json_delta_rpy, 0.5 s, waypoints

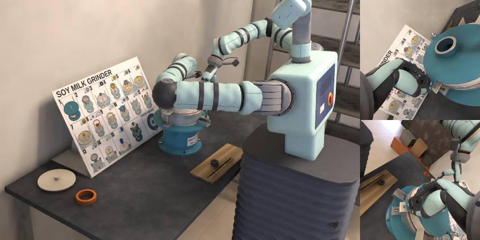R 430 -53 263, 0 0 -100, 14 99 0, 21, tips 8 20 104, 21 54 105, 5 54 105. L 520 104 263, 0 0 -100, -95 31 0, 23, tips 18 -22 104, 20 -58 105, 4 -57 105. Base. Camera -315 1410 978, 45 -76 -46, -85 -53 5

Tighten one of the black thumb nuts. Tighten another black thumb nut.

{"right": {"position": {"x": -0.5, "y": -1.5, "z": -0.3}, "rotation": {"roll": -0.3, "pitch": 0.2, "yaw": 1.5}, "grip": 0.08, "thumb": {"thumb_x": 11.0, "thumb_y": 23.7, "thumb_z": -7.1}, "index": {"index_x": -2.6, "index_y": -10.6, "index_z": -3.6}, "middle": {"middle_x": -0.7, "middle_y": -9.6, "middle_z": -4.5}}, "left": {"position": {"x": -0.4, "y": -1.0, "z": 0.5}, "rotation": {"roll": 0.1, "pitch": 0.2, "yaw": 1.9}, "grip": 0.10, "thumb": {"thumb_x": -4.0, "thumb_y": -22.0, "thumb_z": -8.0}, "index": {"index_x": -1.4, "index_y": 12.8, "index_z": -3.9}, "middle": {"middle_x": 1.2, "middle_y": 8.5, "middle_z": -3.6}}, "base": {"forward": 0.1, "left": 0.1, "turn_left": 0.0}}
